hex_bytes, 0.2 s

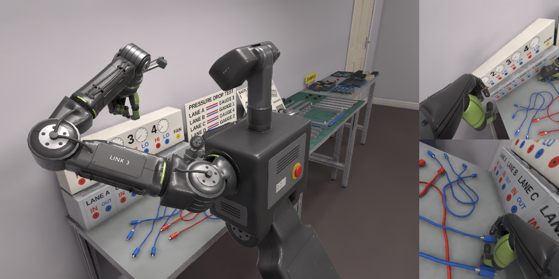R -172 742 1101, 6 99 -16, -94 0 -35, 14, tips 18 27 106, 17 67 108, 6 43 74, -10 40 66, -21 39 59. L -268 302 837, 0 100 0, 75 0 -67, 4, tips 17 -33 106, 18 -61 108, 6 -44 74, -10 -40 66, -22 -39 60. Base. Camera 738, -3 42 91, 100 6 0

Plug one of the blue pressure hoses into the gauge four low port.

800801807800800800EE180184180180E7C0801800800800800800800800800800800800800800800800F42800800800800800800800800800800800800800800800800800800
